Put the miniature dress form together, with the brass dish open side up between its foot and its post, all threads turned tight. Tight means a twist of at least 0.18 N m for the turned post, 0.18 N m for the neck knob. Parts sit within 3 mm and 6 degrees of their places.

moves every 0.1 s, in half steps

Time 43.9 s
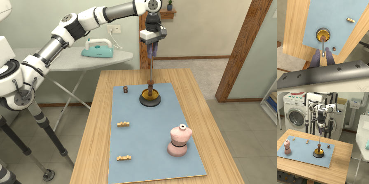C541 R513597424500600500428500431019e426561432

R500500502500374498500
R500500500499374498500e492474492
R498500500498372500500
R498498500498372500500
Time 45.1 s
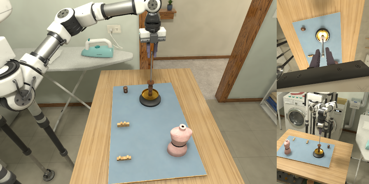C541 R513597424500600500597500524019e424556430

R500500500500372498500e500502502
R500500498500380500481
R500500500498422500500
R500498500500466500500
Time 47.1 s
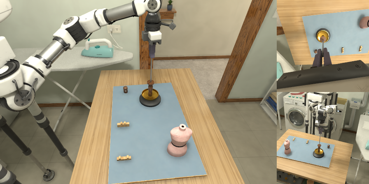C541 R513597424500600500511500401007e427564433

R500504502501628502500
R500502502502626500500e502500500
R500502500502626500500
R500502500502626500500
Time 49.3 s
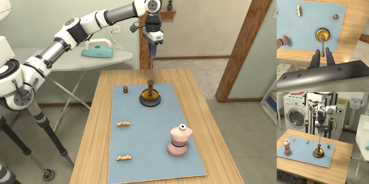C541 R513597424500600500462500592019e427566433

R500500500500404500500
R500498500500374498500
R500500500500372498500
R500500502500372498500
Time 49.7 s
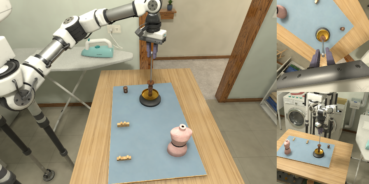C541 R513597424500600501409500542019e427564433

R501500502498374500500e494478492
R500500502498374500500
R500498502499374498500
R500500500500372498500
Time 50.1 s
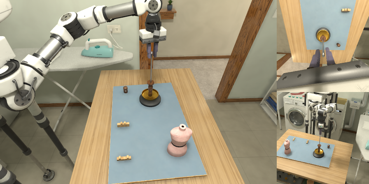C541 R513597424500600500409500458019e425559432

R500500502500372500500
R500500500498374500500
R500498500499374498500
R498500500500374498500e496496501
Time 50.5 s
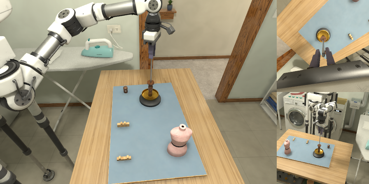C541 R513597425500600500474500403019e424556430

R498500500500372498500
R500502500498372500500e499506504
R500500500498372500500e500502500
R500500500498374500500
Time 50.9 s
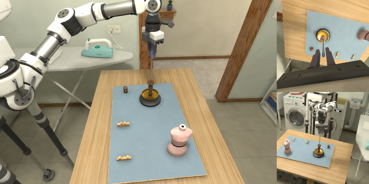C541 R513597424500600499558500418019e424556430

R500500500500374500500e500502500
R499498498500374498500
R499500498500374500500e499508504
R500500500500372500500e500506502
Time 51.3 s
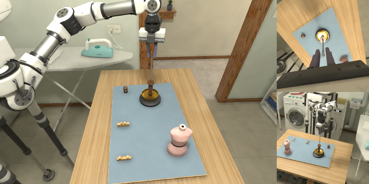C541 R513597424500600500600500491019e424555430

R502500500498372500500
R502500500500374498500e500498500
R500500498500382498481
R499500498500422500500e498504501
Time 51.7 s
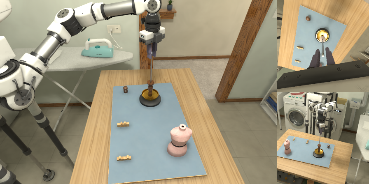C541 R513597424500600500572499569019e424555430

R500500500500466500500
hold
hold
hold
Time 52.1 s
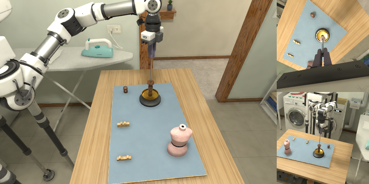C541 R513597424500600500561500579007e424556430

R500500500500508500500
R500500500500548500500
R500500500500594500500
R500502500502620500500
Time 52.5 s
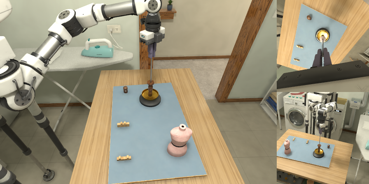C541 R513597424500600500582501557007e425558431

R500502502502626500500
R500502502500626500500
R500502502500628500500
R500502502500628500500
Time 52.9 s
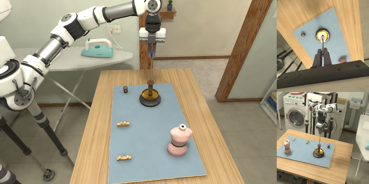C541 R513597424500600500597500474007e426561432

R500502502500628500500
R500502502500626500500
R500502502500626500500
R500502502500626500500
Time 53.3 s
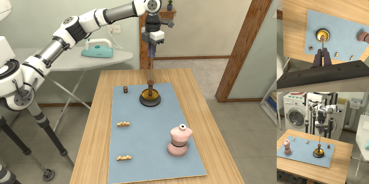C541 R513597424500600500543500410007e427565433

R502502500502628500500
R502502500502628500500
R502502500502626500500e500496498
R502502500502626500500
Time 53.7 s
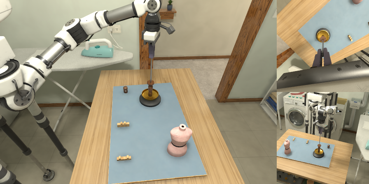C541 R513597424500600499458500409007e427566434

R502502500502626500500
R502502500502628500500
R502502500502628500500e499488498
R502502500502628500500
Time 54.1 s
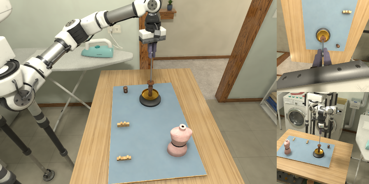C541 R513597424500600499403500474007e427567434

R502502500502626500500
R502502499502628500500
R500502498502628500500e498496500
R500502498502628500500e492488498
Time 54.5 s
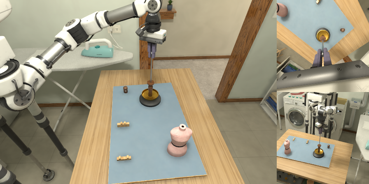C541 R513597424500600500418500557007e428567434

R500502500502618500512
R500502500502578500500
R500502500502534500500
hold
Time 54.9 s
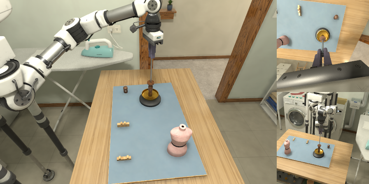C541 R513597424500600500462500592014e427566433

hold
hold
hold
hold
R502500500498452500500
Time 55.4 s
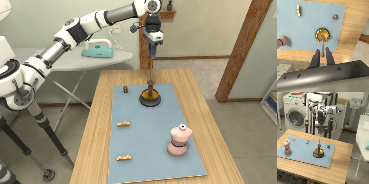C541 R513598424500600501462499592019e427566433

R502500500499404498500
R500500500500376498500
R500500500500374500500
R500498500498372500500
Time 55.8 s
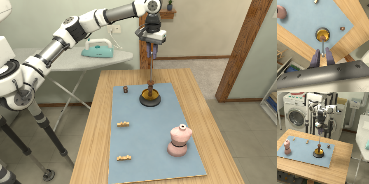C541 R513598424500600501410500543019e427564433

R500498500499372498500
R500500502500372498500
R500500502500372500500
R500500502498374500500
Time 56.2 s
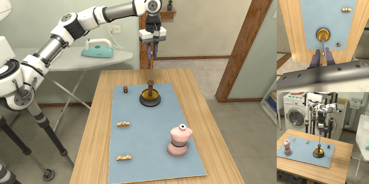C541 R513597424500600500410500457019e426560432

R500500500499374498500
R500500500500374498500e490472491
R498500500500372500500
R498498500498372500500e497492497
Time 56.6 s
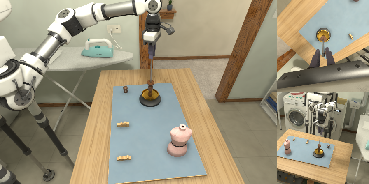C541 R513598424500600500474500403019e424555430

R500500500499374498500
R500500500500374498500e500504502
R500500500500374500500e500504502
R498500500498372500500
